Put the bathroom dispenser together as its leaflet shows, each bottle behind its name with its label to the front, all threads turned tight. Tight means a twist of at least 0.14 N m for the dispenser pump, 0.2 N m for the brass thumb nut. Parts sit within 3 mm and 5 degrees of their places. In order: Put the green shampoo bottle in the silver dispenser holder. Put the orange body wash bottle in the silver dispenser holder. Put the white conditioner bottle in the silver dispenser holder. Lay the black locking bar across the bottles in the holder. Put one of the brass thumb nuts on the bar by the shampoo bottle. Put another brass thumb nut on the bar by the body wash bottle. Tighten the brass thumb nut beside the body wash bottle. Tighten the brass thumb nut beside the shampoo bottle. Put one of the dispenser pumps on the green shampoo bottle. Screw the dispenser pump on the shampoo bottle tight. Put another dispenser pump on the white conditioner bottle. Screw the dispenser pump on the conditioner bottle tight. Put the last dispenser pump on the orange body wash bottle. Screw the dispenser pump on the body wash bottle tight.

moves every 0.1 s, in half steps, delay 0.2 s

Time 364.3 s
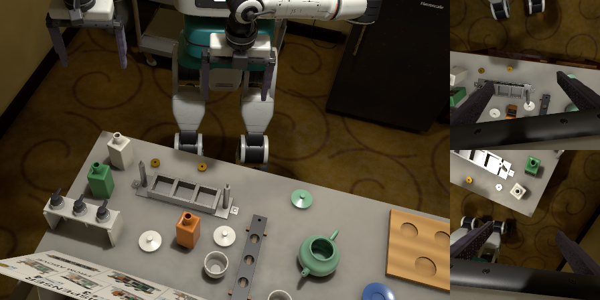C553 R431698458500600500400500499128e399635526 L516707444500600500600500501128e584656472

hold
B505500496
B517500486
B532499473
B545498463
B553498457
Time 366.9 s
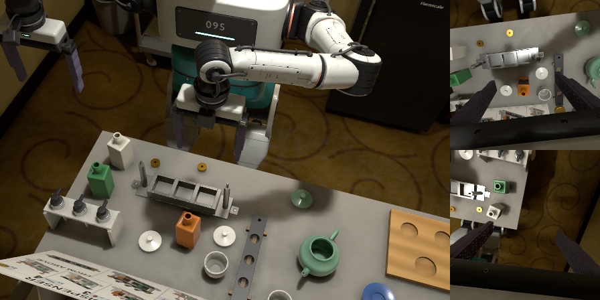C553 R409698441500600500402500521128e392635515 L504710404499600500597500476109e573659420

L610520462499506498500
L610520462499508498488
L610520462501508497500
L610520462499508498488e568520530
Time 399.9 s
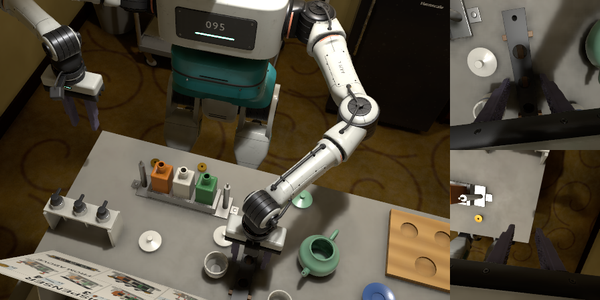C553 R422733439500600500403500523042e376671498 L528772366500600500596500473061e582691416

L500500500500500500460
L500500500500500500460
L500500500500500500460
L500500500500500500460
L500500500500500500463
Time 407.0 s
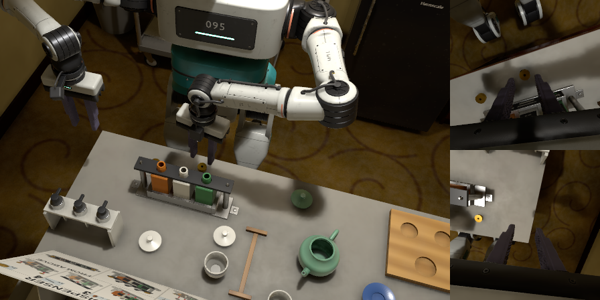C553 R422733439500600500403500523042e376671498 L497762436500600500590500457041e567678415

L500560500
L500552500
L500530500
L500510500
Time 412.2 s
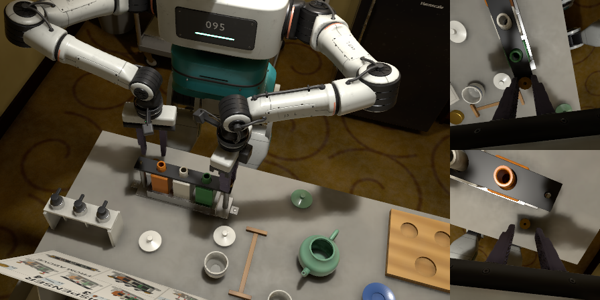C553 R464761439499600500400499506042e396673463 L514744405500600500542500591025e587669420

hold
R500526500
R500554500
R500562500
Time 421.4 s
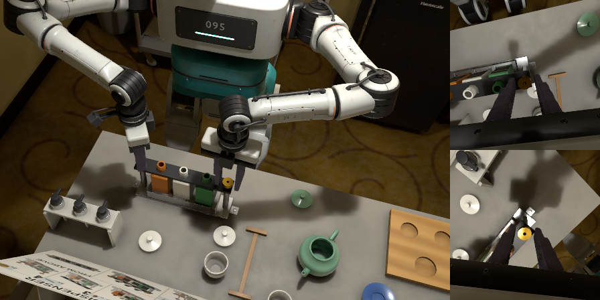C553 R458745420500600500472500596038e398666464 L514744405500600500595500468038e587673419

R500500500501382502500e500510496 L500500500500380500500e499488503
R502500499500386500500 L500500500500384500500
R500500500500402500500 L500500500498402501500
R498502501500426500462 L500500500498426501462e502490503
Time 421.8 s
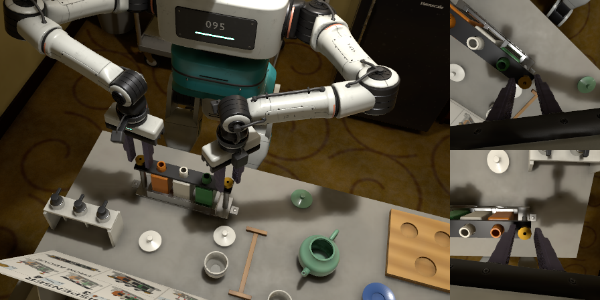C553 R458745420500600500408500538038e397668463 L514744405501600500584499554038e587671419

R500500500500458500500 L500500500501458502500
hold
hold
hold
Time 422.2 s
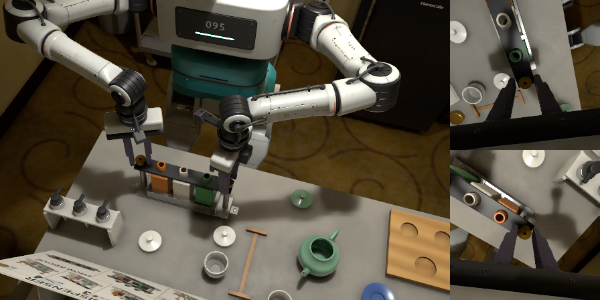C553 R458745420500600500401500483030e396671463 L514744405500600500542500591038e587669420

hold
R500500500500508500500 L500500500500508500500
R500500500500550500500e503488501 L500500500500550500500
R500500500500594500500 L500500500500594500500
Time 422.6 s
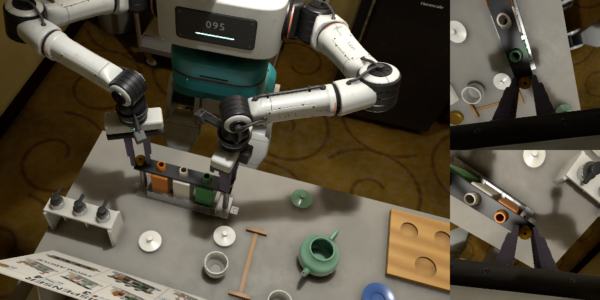C553 R458745420500600500401500483026e396671463 L514744405500600500542500591025e587669420

R500500500500616500500 L500500500500616500500
R500500500500620500500e505484501 L500500500500620500500e502510499
R500500500500618500500 L500500500500620500500
R500500500500618500500 L500500500500618500500
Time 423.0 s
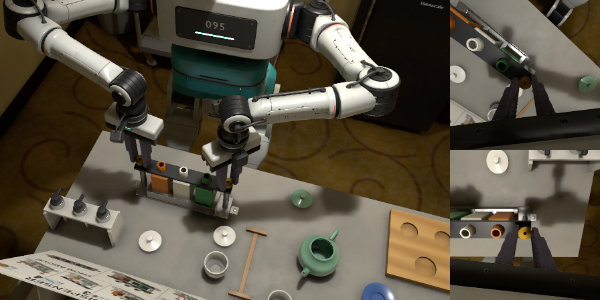C553 R458745420500600500414500550026e397669463 L514744405500600500590500543025e587672419

R498500501500620500500e505484501 L500500500500618500500e502508499
R498500501500620500500 L502500499500620500500
R498500501500620500500 L502500499500620500500
R498500501500620500500e505482501 L502500499500618500500e502508499
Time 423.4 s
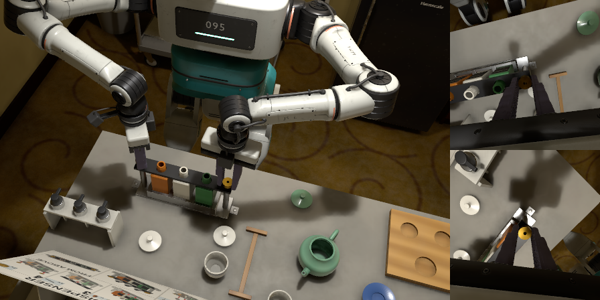C553 R458745420500600500485500599026e398665464 L514744405500600500590500456025e587674419

R498500501500618500500 L502500499500618500500
R498500501500618500500 L502500499500620500500
R498500501500620500500e509480504 L502500499500620500500e502506499
R498500501500620500500 L502500499500618500500
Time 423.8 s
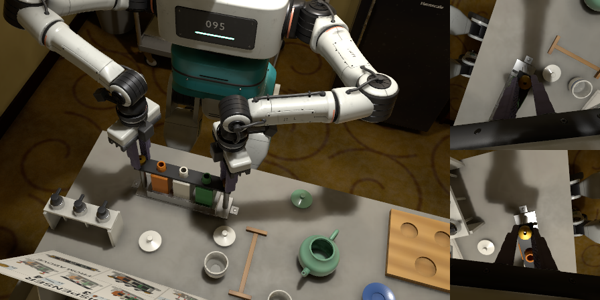C553 R458745420500600500567500574026e399662464 L513744405500600500522500402025e587676418

R498500501500620500500 L502500499500618500500
R498500501500620500500e511476503 L502500499500620500500e502506499
R499500503500618500500 L502500499500620500500
R499500503500618500500 L502500499500618500500
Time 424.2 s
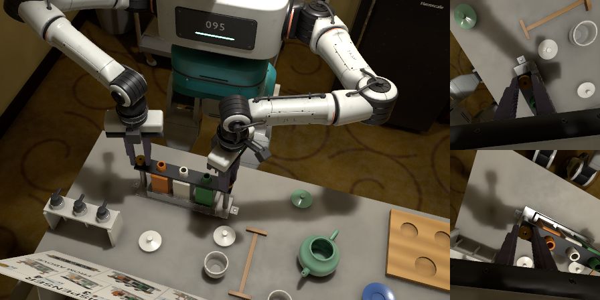C553 R458745420500600500600500504026e401658465 L513744405500600500447500415025e588678418

R501500502500620500500e514476504 L502500499500618500500e500506500
R501500502500620500500 L501500497500620500500
R501500502500618500500 L501500497500620500500
R500500500500616500500e519472505 L501500497500616500500e500504500
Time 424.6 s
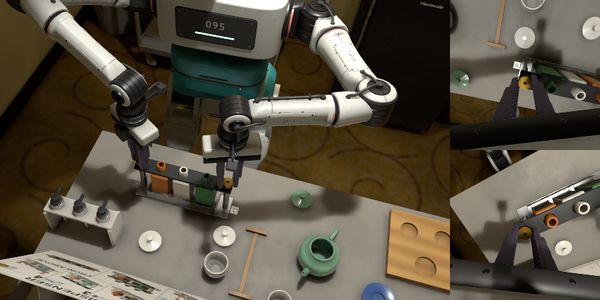C553 R458745420500600500557500418026e404652465 L514745405500600500400500500025e588679418

R500500500500598500500 L501500497500598500500
R500500500500574500500 L501500497500574500500
R500500500500542500500 L501500497500540500500
L501500497500514500500
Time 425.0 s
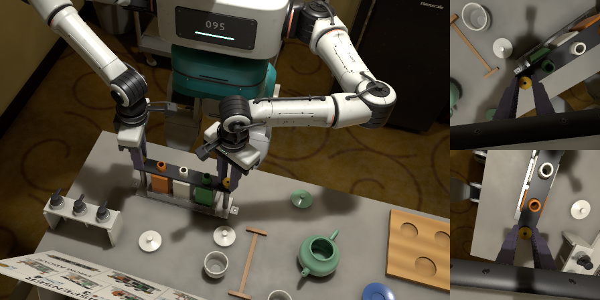C553 R458745420500600500482500402026e407647466 L514745405500600500429500571025e588680418

hold
hold
R500500500500500500512 L501500497498498501512
hold
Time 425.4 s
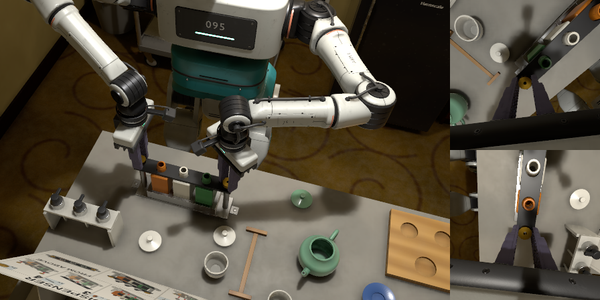C553 R458745420500600500470500404026e408646466 L514745405500600500439500579025e588681418

L501500497500498500500
hold
hold
R500500500
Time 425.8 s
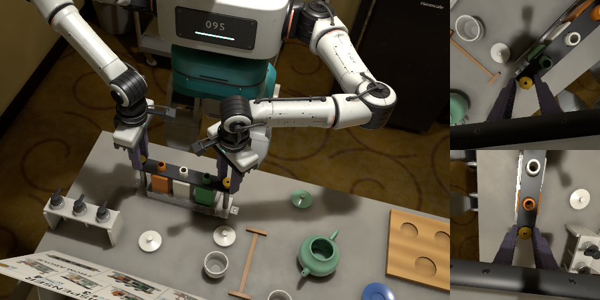C553 R458745420500600500470500404038e408646466 L514745405500600500438500579037e588681418

R500500500500492500500 L498500501500492500500
R500500500500450500500 L498500501500450500500e500494500
R500500500500404500500 L500500500500406500500
R500500500500384500500 L500500500500386500500e501490502
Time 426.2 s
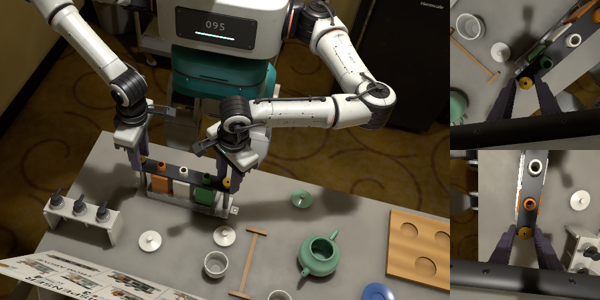C553 R458745420500600500473500404038e408646466 L514745405500600500436500577037e588681418

R500500500500382500500 L500502500500382500500
R500500500500382500500e486524496 L500500500500380500500
R500500500500382500500 L500498500500380500500
R500500500500380500500 L500498500500380500500
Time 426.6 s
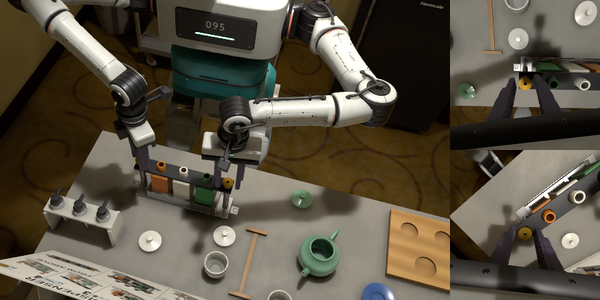C553 R458745420500600500558500419038e404652466 L514745405500600500400500498037e588679418

R500500500500380500500 L500500500500380500500e498488501
R500500500500382500500 L500500500500382500500
R500500500500382500500e492518498 L501500502500382500500
R500502500500380500500 L501500502500380500500
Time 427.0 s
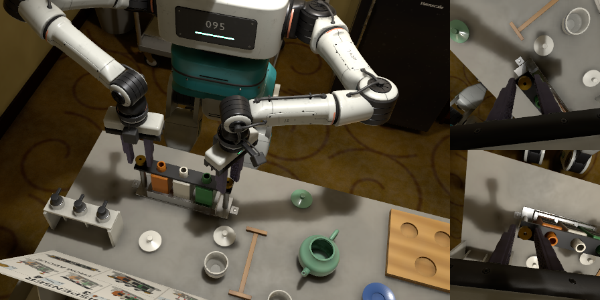C553 R458745420500600500600500495038e401657465 L514744405500600500439500421037e588678418

R500500500500380500500 L500500500502380499500e498490501
R500500500502382499500 L500500500502382499500
R500500500500382500500e496514498 L500500500500382500500
R500502500500380500500 L500500500500380500500
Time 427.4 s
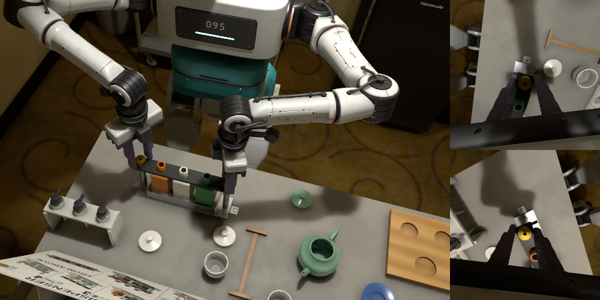C553 R458745420500600500566500575038e399661464 L514745405500600500524500403037e588676418

R500500500500380500500 L500500500500380500500e497484502
R500500500500382500500 L500500500500382500500
R500500500500382500500e498514497 L500500500500382500500
R500500500500380500500 L500500500500380500500
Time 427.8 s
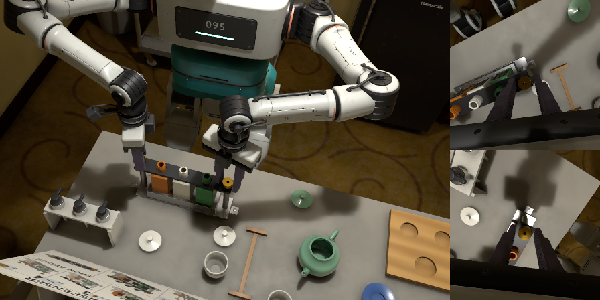C553 R458745420500600500494500600038e398665464 L514745405500600500586500448037e588674419

R500500500500380500500 L500500500500380500500
R500500500500382500500e501510497 L500500500500382500500e499488503
R500500500500386500500 L500500500500384500500
R500500500501402502500 L500500500500402500500
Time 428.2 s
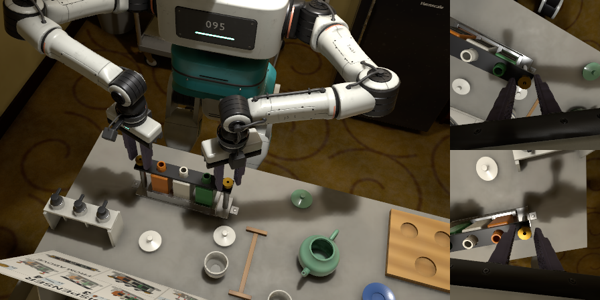C553 R458745420500600500412501548038e397669463 L514745405500600500590500545037e587672419

R500500500501426502462 L500500500500426500462
R502500499500458500500 L500500500500460500500e501490502
L500500500498486501500
hold
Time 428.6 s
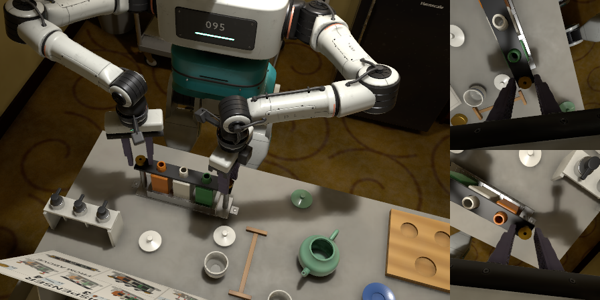C553 R458745420500600500401500485038e397671463 L514745405501600500544500590037e587670419

hold
hold
R500500500500508500500 L500500500500510500500
R500500500500550500500 L500500500500550500500
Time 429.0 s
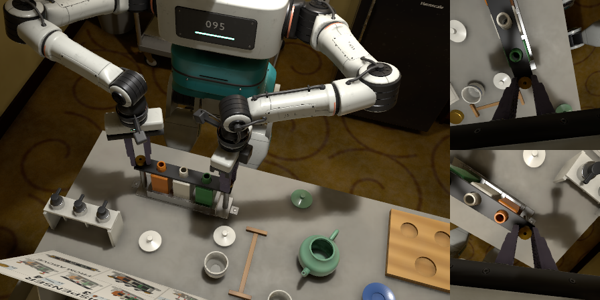C553 R458745420500600500402500483026e397671463 L514745405500600500541500591025e587669420

R500500500500594500500e502486503 L500500500500594500500
R500500500500614500500 L500500500502616499500
R500502500500618500500 L500500500502618499500e501512497
R500502500500620500500 L500500500500618500500
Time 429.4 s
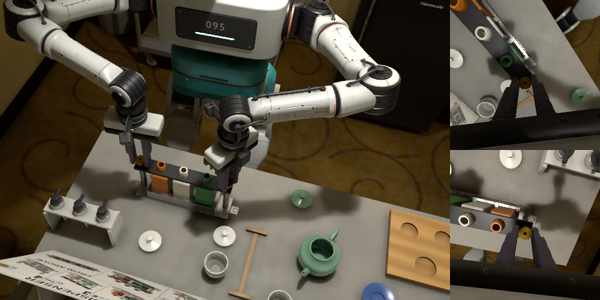C553 R458745420500600500404500529026e397669463 L514745405500600499579500562025e587671419

R500502500500620500500e504484502 L500500500500620500500e502506499
R500502500500620500500 L500500500502620499500
R500502500500620500500 L500500500500620500500
R498502501500620500500e505482501 L503500501500620500500e503508501
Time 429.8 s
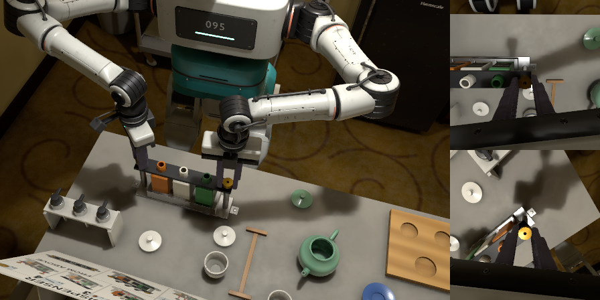C553 R458745420500600500453500588026e398666463 L514745405500600500599500488025e588673419

R500502500500618500500 L503500501500618500500
R498502501500618500500 L503500501500618500500
R498502501500620500500 L502500499499620498500e499508498
R498502501501620502500 L502500499499620498500
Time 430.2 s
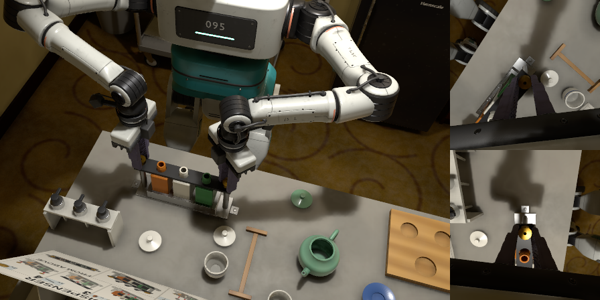C553 R458745420500600500549500587026e399663464 L513745405500600500543500410025e588675419

R498502501501620502500e510480501 L502500499500618500500
R500502500500618500500 L503500498500618500500e500504500
R500502500500618500500e511478503 L503500498500620500500
R500502500500620500500 L503500498499620498500
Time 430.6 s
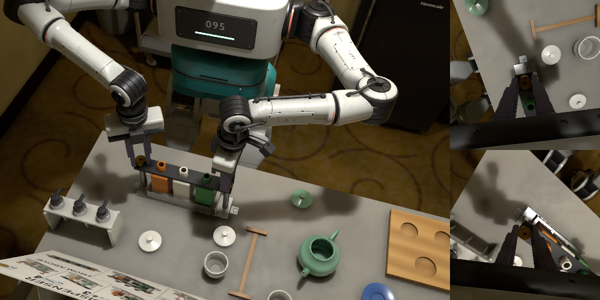C553 R458745420500600500599500515026e400659464 L513745405500600500457500410025e588678418

R498502501500620500500e514474504 L502500499499618498500
R498502501500620500500 L501500497500618500500
R500502500500620500500 L501500497500620500500e500502500
R500502500500618500500 L501500497498620501500
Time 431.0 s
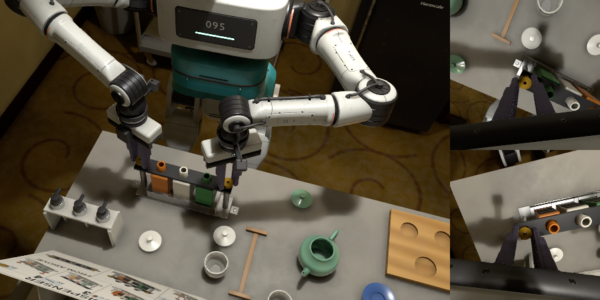C553 R458745420500600500574500432026e403654465 L514745405500600500403500478025e588679418

R500502500500614500500 L501500497498616501500
R500502500500598500500e516474504 L501500497500598500500
R500502500500574500500 L501500497500574500500
R500502500500542500500 L501500497500540500500
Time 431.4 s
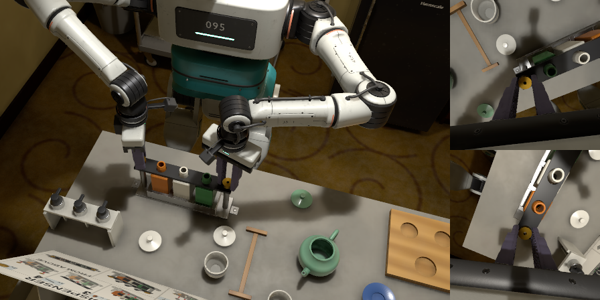C553 R458745420500600500497500400026e406649466 L514745405500600500420500560025e588681418

L501500497500514500500
hold
hold
R500502500500498500512 L501500497500498500512
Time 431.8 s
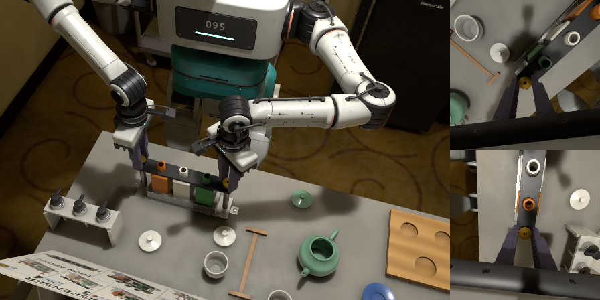C553 R458745420500600500470500405026e408646466 L514745405500600500439500579025e587681418

hold
hold
hold
R500500500 L498500501
hold
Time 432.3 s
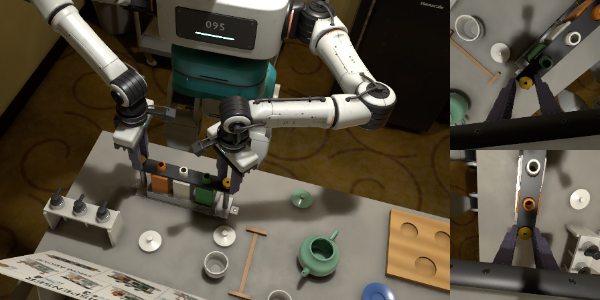C553 R458745420500600500470500405038e408646466 L514745405500600500438500579037e588681418

R500498500500492500500 L498500501500492500500
R502498499500450500500 L500500500500450500500e503494501
R502500499500406500500 L500500500500406500500
R499500498500386500500 L500500500500386500500e501490502
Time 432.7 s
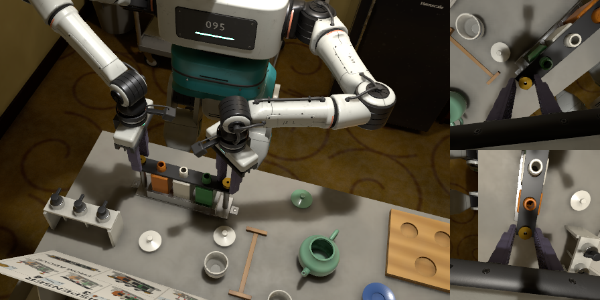C553 R458745420500600500477500403038e408646466 L514745405500600500433500574037e587681418

R498500501500382500500 L500502500500382500500
R498500501500380500500 L500500500500380500500
R500500500500380500500e488520495 L500498500500380500500e500490500
R500500500500382500500 L500500500500380500500
